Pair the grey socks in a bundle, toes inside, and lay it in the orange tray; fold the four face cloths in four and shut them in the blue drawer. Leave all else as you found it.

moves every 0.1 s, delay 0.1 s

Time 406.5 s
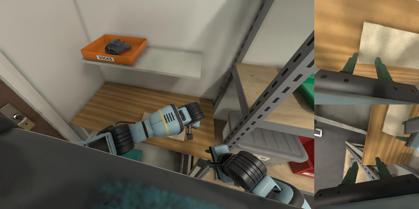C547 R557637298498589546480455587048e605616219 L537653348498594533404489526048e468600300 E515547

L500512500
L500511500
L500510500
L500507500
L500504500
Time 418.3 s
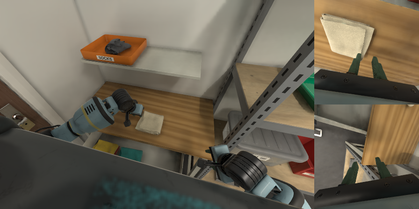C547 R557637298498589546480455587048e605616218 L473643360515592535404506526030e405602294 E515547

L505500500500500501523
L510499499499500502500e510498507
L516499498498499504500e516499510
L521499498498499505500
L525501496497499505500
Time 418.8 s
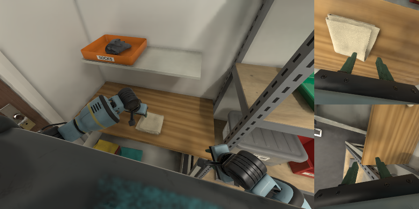C547 R557637298498589545480455587048e605616219 L480643360510594533403501525053e412602298 E515547

L527499497498499506500
L527501496497499507500
L526502496497498507500
L525505496497498508500
L524508496497498509500
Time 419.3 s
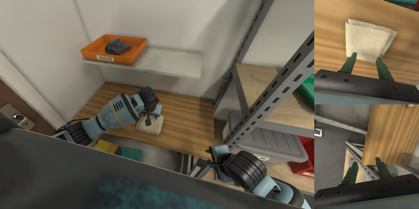C547 R557637298498589546480455587048e605616219 L494644358496596527403490523053e431602304 E515547

L521511496497499508500
L518511497498499507500
L512508498499499505500
L508505499499500503500
L504503499
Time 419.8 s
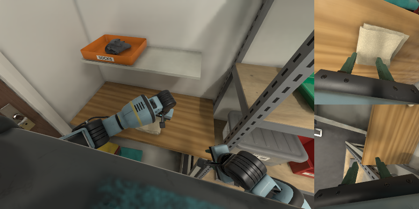C547 R557637298498589546480455587048e605616219 L502649356484596523405479522053e445601305 E515547

L502501499500500500500
hold
hold
L499502501
L499505501
L500508500
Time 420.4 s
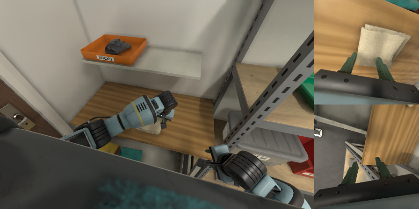C547 R557637298498589546480455587048e605616219 L503650356484596523405479521053e445601305 E515547

L501510499
L500512500
L500513500
L500512500
L500510500
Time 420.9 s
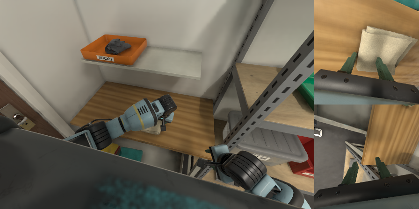C547 R557637298498589546480455587048e605616219 L503657356484596523405479521053e446603303 E515547

L500507500
L501505500
hold
L500502500
hold
hold
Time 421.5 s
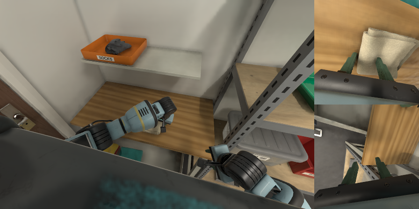C547 R557637298498589546480455587048e605616219 L503659356484596523405479522053e446603303 E515547

L500502500500500500497
L499502500
L498502501500500501500
L498502501500500501497
L497502501
L497502501500499501497
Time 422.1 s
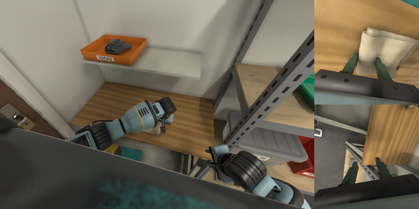C547 R557637298498589546480455587048e605616219 L503659356484596523405479522048e446603303 E515547

hold
L497501501500500501497
hold
L497501501501500501497
L497501501
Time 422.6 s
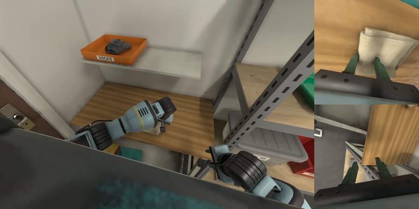C547 R557637298498589546480455587048e605616219 L502659357483596523405478522039e446603303 E515547

L498501501500500501497
L498501501
L498501500500500500497
L497501501
L498501501500500501497
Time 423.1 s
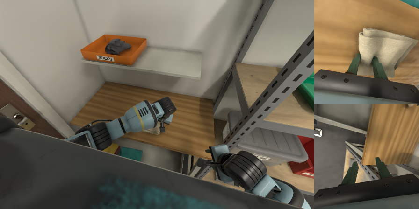C547 R557637298498589546480455587048e605616219 L501659357482595524405476522033e446603303 E515547

L498501501
L498501500500499500497
L497501500500499500500
L498502501500500501497
L498502501
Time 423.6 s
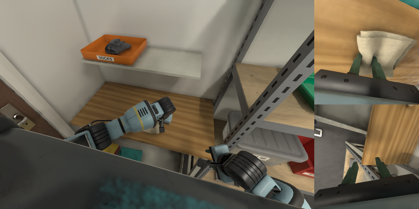C547 R557637298498589546480455587048e605616219 L500659357481595524405475521025e446603303 E515547

L498501500500500500497
L497501501500500500500
L498502501500500501497
hold
L499502500500500500497
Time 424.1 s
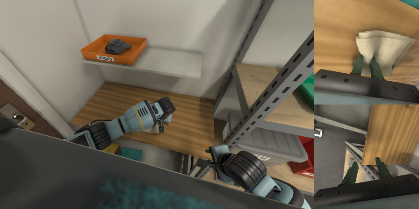C547 R557637298498589546480455587048e605616219 L500659357479595524406474521020e446603303 E515547

hold
hold
L499502500500500500495
hold
L499502500500500500495
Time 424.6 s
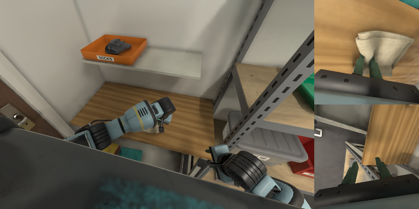C547 R557637298498589546480455587048e605616219 L499658357480595525406474521015e445603303 E515547

hold
L500502500499500500496
hold
L500502500500500500496
L500502500500500500504
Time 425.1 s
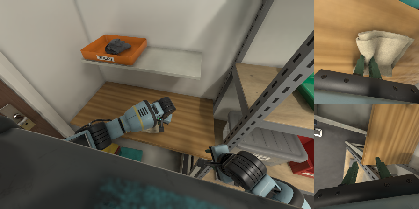C547 R557637298498589546480455587048e605616219 L499658357479595524406474521013e446603303 E515547

hold
hold
hold
L498499500500500498500
L495495501500500497500
L492490501499500495500e483498503
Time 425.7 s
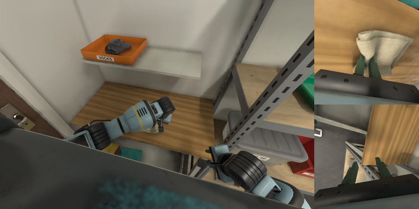C547 R557637298498589546480455587048e605616219 L498657357481595525405476521012e443603303 E515547

L491485502499500494504
L490481502499500493500
L490479501499500493500
L489477502499500493500
L488476503500501494500
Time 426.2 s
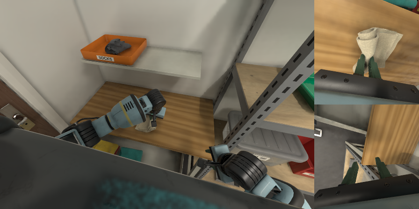C547 R557637298498589546480455587048e605616219 L493646358493597523403488521011e432601304 E515547

L487474503501501495500
L487473502500500496500
L488474503500500496500
L490476503501500496500
L492481501501500496500
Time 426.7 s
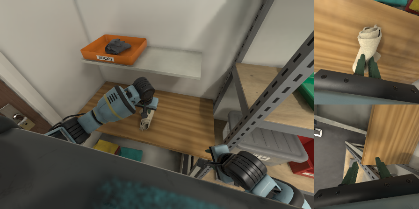C547 R557637298498589546480455587048e605616218 L486632360502597525402496522011e424598305 E515547

L495486500500500496500
L497491496501501496500
L498495491502501497500
L498498484502501498500
L497498478502501498500
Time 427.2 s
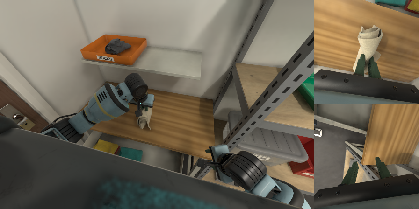C547 R557637298498589546480455587048e605616218 L484627356507596528403501523011e418599303 E515547

L495498473502502498500
L494498470502502498500e481504487
L495499469502501498500e482504487
L496500470501501498500
L496501472
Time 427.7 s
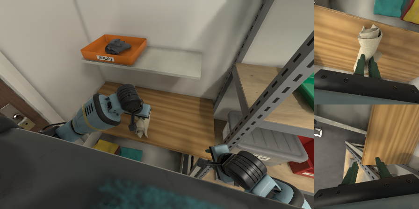C547 R557637298498589546480455587048e605616219 L482626340511594532403503525011e409602295 E515547

L496502474500501499500
L495505474499501499500
L495507473498501500500
L495510473498500500500
L495513474498500500500
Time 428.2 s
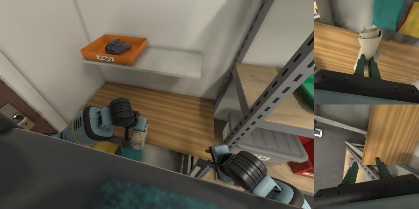C547 R557637298498589546480455587048e605616218 L479629325512595530403504526011e404605288 E515547

L496514475497500501500
L497515477
L498516481498501500500
L498517484498501500500
L498518488497500501500
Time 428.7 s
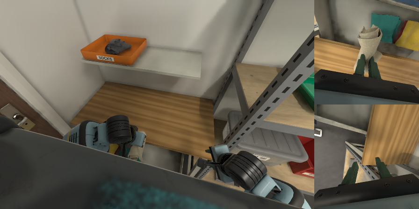C547 R557637298498589546480455587048e605616219 L477638313510596527404503526011e400608281 E515547

L499519491496500501500
L500522494496500502500
L500524495496501502500
L500523496496501502500
L500520497497500502500
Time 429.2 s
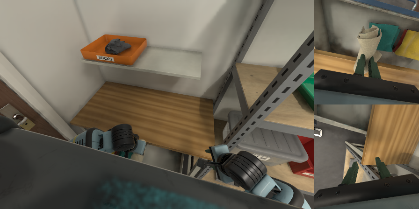C547 R557637298498589546480455587048e605616219 L477650310507598519404501526011e401610277 E515547

L500515498498500501500
L500509499498500501500
L500505499
hold
hold
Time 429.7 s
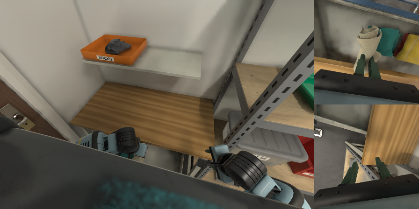C547 R557637298498589546480455587048e605616219 L477655309505598517403500526011e402611277 E515547

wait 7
L500502500501501502500
L501505500501501504500
L503509499501500506500
L504512499501500508500
L505514498502500509500
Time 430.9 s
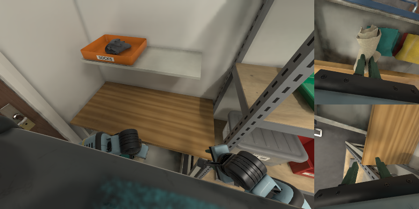C547 R557637298498589546480455587048e605616219 L478658309498598518404493526011e407613277 E515547

L507514498502500510500e522506506
L509514497502500509500e522506506
L511513498501500507500
L512513496500500506500
L513512497501500505500
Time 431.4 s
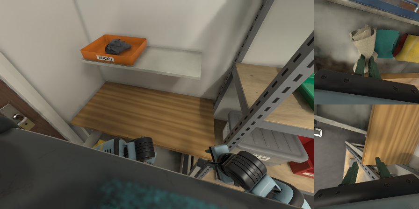C547 R557637298498589545480455587048e605616218 L482666307483596520406478526011e418617279 E515547

L513513497501500505500
L513513496500500504500
L514512496
L514512497500500502500
L514513497
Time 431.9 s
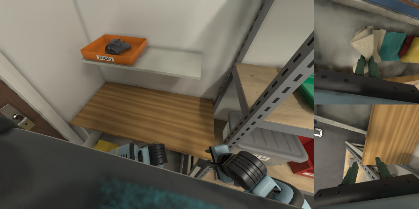C547 R557637298498589546480455587048e605616219 L490673305476595521408471525011e429620279 E515547

L514513497500499502504
L514513496
L514512497500500501500
L513513497
L513513497500500501500
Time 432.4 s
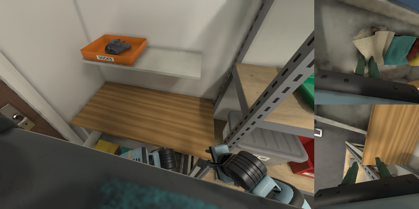C547 R557637298498589546480455587048e605616219 L498680304474594520408469525011e438621277 E515547

L512511497
L510509498
L507506499501500501500
L505504499
hold
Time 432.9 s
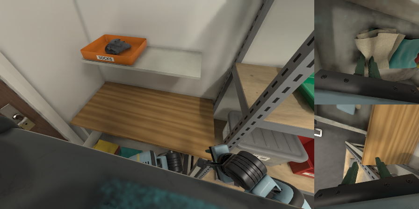C547 R557637298498589546480455587048e605616218 L503685303473594521408468524011e444622276 E515547

L500501500
hold
hold
L504499499500500500540
L508499497500500498540
L511497496500501496540
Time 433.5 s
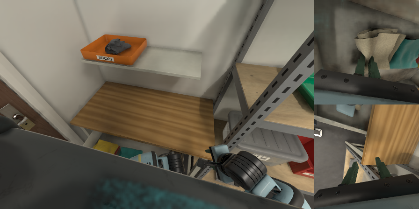C547 R557637298498589546480455587048e605616218 L505685302473594521408469524021e445622275 E515547

L513494495499501495500
L513490496499500494500e500499502
L511487496499500493500
L507484498499500493500
L504482498498500494500
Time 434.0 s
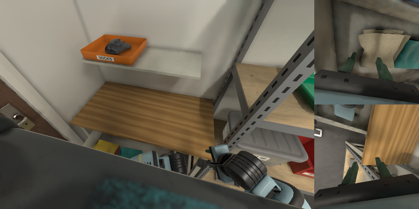C547 R557637298498589546480455587048e605616219 L511680300484597519406479525053e444622276 E515547

L501481499499500495500
L499482500500500496500
L497482500501500497500
L496482501501501497500
L496482501501501497500
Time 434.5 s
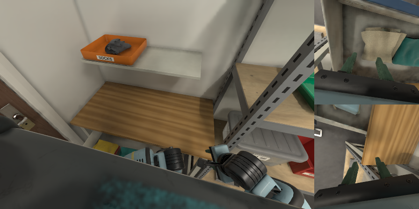C547 R557637298498589546480455587048e605616219 L511670300493598519404488526053e439622276 E515547

L495482501501500497500
L494483502502500497500
L493484503502500497500
L492486502501500497500e488497505
L493488501501500498500
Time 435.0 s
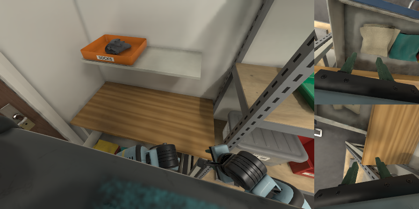C547 R557637298498589546480455587048e605616219 L507660301499598522404493526053e433621278 E515547

L495492502501500499500
L497495501501500499500
hold
L499499500
hold
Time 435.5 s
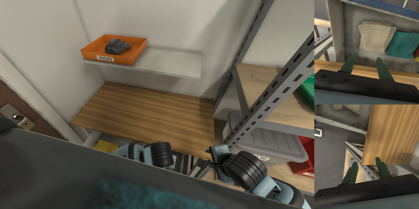C547 R557637298498589546480455587048e605616218 L505657301501597524404495526053e431620278 E515547

hold
B499500500
B490500500
B476500500
B465500500
B464500500
